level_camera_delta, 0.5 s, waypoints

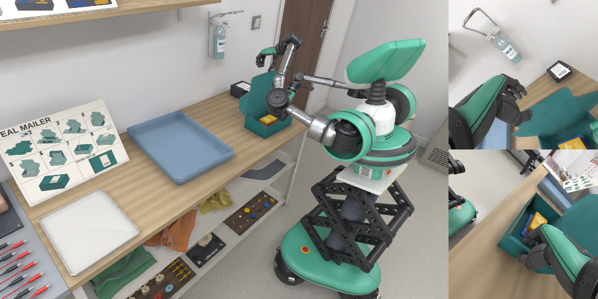R 399 811 1429, 3 100 3, -70 4 -71, 5, tips 15 36 124, 21 57 125, 4 57 125, -13 55 122, -27 55 109. L 247 532 1424, -15 98 15, 66 21 -72, 34, tips 15 -22 124, 21 -71 125, 4 -71 125, -13 -72 121, -27 -74 109. Base. Camera 1643, 3 61 79, 100 -5 0

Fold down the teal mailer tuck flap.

R500500500500500500495t501513496i499495498m501498499r501496499l499500500 L499540500499500499498t500498500i500502500m500503500r500503500l500502500 B500500500
